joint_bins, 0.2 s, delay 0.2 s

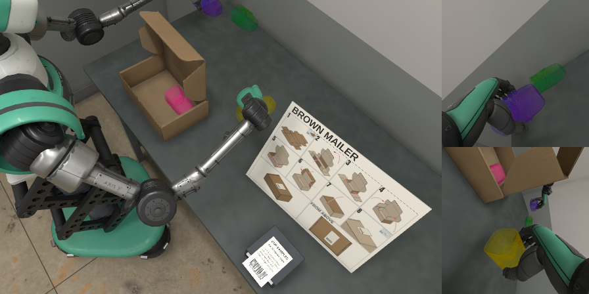R joints 43 38 -22 83 80 -72 -90, 603 -224 957, 55 6 -84, -6 100 3, 63, tips 16 7 125, 21 84 125, 4 85 126, -13 84 122, -28 81 109. L joints 46 18 -10 66 4 -51 19, 727 334 929, 32 9 -94, -92 -22 -33, 67, tips 15 -5 125, 21 -87 125, 4 -86 125, -13 -87 122, -27 -85 109. Torso joints 288. Base. Camera 201 -694 1794, 25 42 -87, 88 -48 2

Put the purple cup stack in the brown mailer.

104 139 140 152 123 140 163 126 128 128 128 128 128 128 128 128 128 128 128 128 128 128 128 107 138 133 161 147 116 116 138 128 128 128 128 128 128 128 128 128 128 128 128 128 128 128 128 128 128 128
